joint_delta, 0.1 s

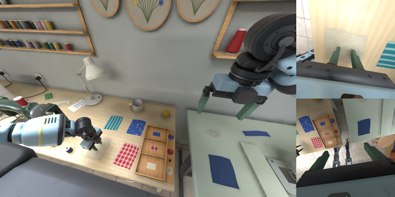R joints 108 35 -64 111 -78 115 -101, 402 -158 412, 0 0 -100, 0 -100 0, 110. L joints 72 73 -93 113 -116 63 -45, 343 389 28, 0 1 -100, 100 -3 0, 34. Torso joints 481. Base. Camera 142 19 652, 74 17 -65, 22 -97 0

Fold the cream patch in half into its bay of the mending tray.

L494492499490496494500500 B500500500
